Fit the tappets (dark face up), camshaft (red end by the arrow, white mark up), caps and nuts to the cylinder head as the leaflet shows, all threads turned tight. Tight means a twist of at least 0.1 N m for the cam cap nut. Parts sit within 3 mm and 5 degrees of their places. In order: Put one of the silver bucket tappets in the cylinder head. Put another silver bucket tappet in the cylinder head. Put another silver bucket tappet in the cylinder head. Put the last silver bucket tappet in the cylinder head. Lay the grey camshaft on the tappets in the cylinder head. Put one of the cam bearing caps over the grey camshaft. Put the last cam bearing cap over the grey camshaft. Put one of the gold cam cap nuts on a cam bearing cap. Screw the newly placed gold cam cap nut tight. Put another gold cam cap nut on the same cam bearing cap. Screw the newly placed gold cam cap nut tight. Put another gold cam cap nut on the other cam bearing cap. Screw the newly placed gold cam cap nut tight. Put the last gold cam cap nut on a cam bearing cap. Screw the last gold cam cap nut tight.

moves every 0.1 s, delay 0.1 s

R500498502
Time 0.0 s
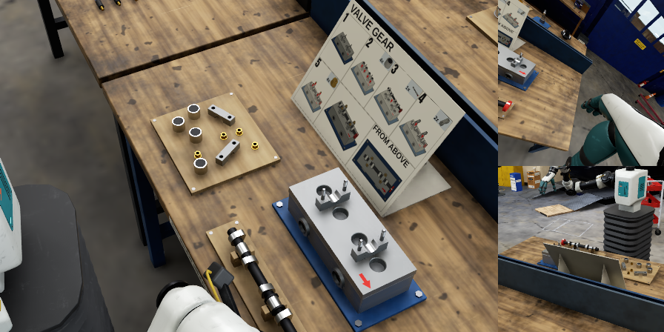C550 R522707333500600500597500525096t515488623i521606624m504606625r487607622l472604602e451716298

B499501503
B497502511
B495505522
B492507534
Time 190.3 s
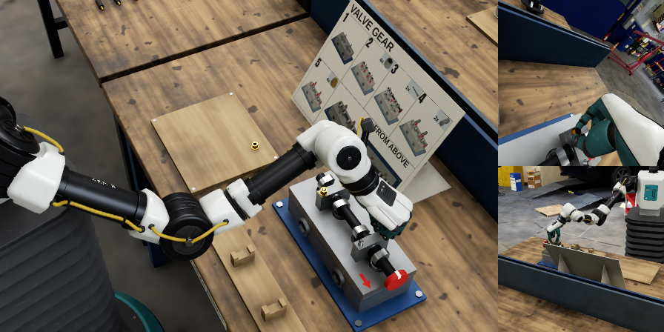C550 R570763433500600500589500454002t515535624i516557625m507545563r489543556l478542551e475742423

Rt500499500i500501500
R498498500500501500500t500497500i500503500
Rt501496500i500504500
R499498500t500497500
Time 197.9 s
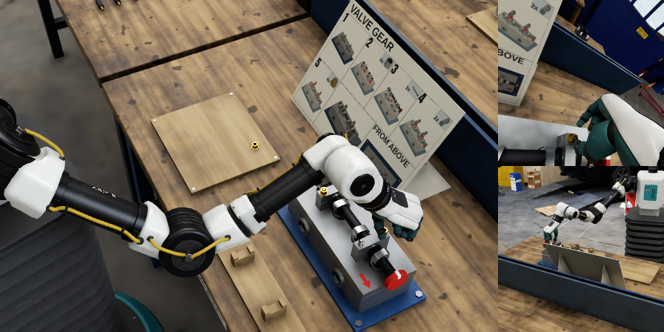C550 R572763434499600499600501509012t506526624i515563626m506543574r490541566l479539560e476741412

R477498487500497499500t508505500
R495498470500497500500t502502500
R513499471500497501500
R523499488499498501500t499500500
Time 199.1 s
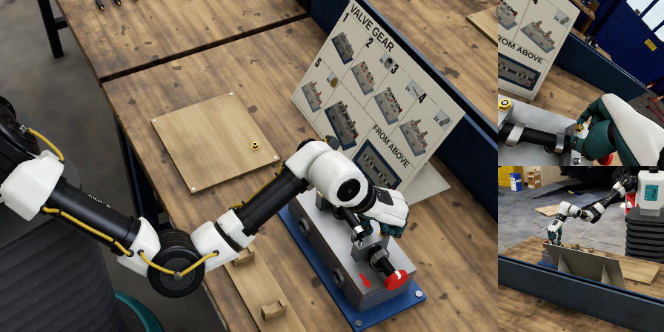C550 R569763430500600500598500521009t516530625i515566626m506543574r490541566l479539560e473742402

R518498516500497500500t499500500
R498498531500497499500
R480497528500497499500
R472498508501497500500t508504500
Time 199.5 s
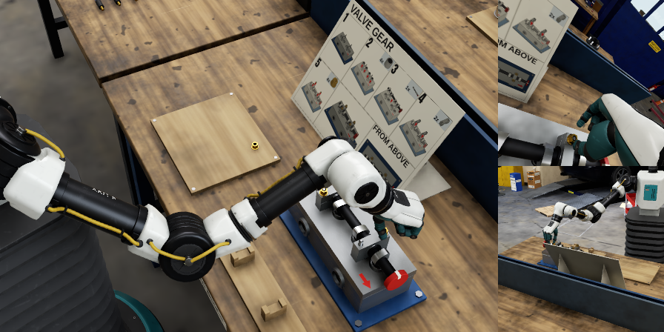C550 R571763436500600500597500525013t509526625i515563626m506543574r490541566l479539560e475742409

R478497485500497500500t508506499
R499498470t502502500
R517499474500498500500
R525499491499498500500t499499500
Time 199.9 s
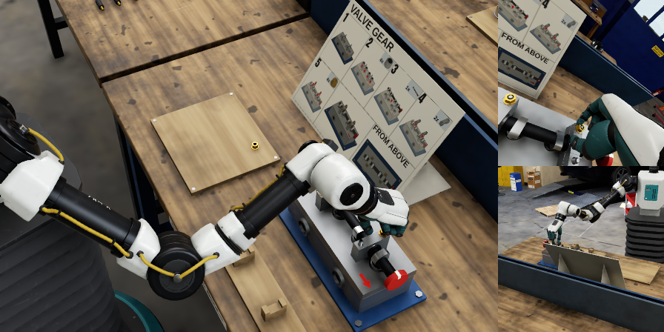C550 R569763431500600500596500528009t516531625i516566626m506543574r490541566l479539560e474741401

R516498517500497500500
R496497532500497500500
R478497527500497500500
R472498506
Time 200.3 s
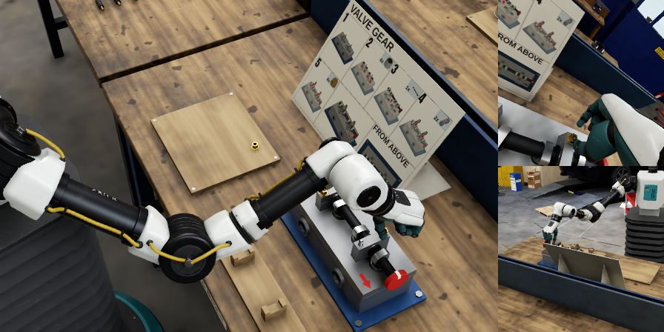C550 R571763436499600500595501532013t510526625i515563626m506543574r490541566l479539560e475741408

R480497482500497499500t507506500
R501498470500497500500t502502500
R519498476500497500500t500501500
R524499494499498501500
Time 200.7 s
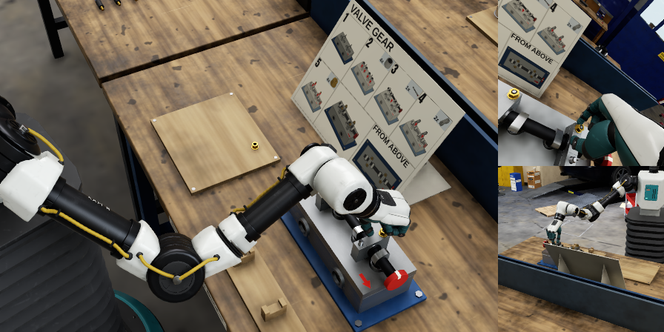C550 R569763430500600500593500536009t516531624i515566626m506543574r490541566l479539560e474740400

R515498519500498500500t499499500
R494498531500497500500
R476497525500497499500
R472498504500497499500t508503500
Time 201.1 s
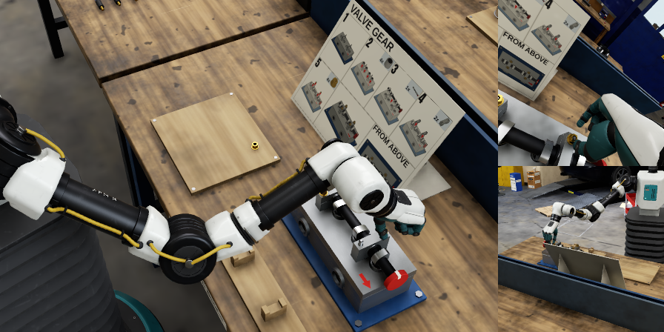C550 R570763436499600500592500539013t510526625i515563626m506543574r490541566l479539560e475741406

R481497481500498499500t508505500
R503498470500498500500t502502500
R521499478500497501500t500501500
R525499496499498501500
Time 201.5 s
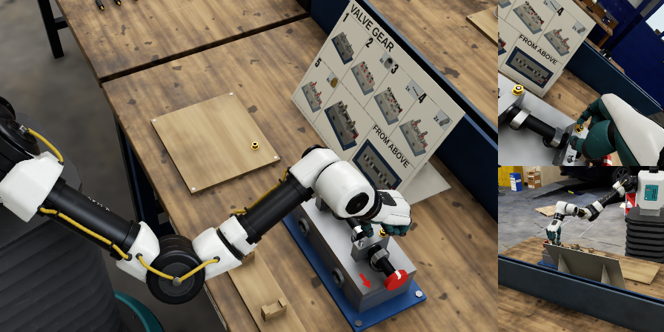C550 R570763430500600500591500542009t516531625i515566626m506543574r490541566l479539560e475739399

R513498522500497500500t499500500
R492497531500497499500
R475497523500497499500
R472498501501497500500t508504500
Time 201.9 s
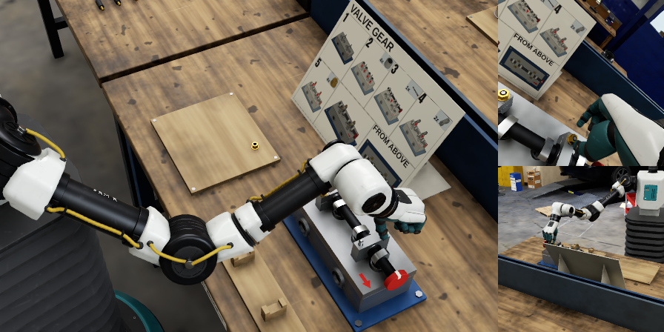C550 R570763436500600500589500545013t510526625i515563626m506543574r490541566l479539560e475740405

R483497480500497500500t508506499
R506498471t502501500
R521499479500498500500t499500500
R516499491501499496500
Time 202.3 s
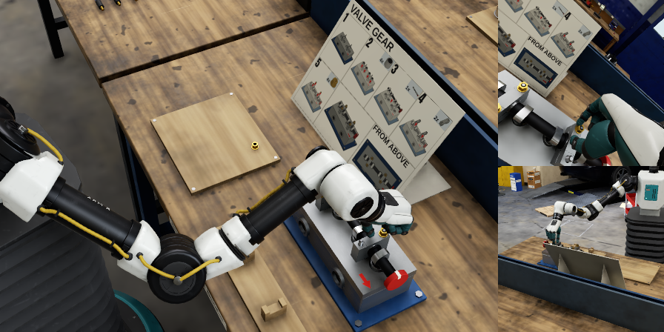C550 R570763430500600500587500549009t516530625i516565626m506543574r490541566l479539560e475738399

R499498511504499492500t499500500
R489498515504500493500
hold
hold
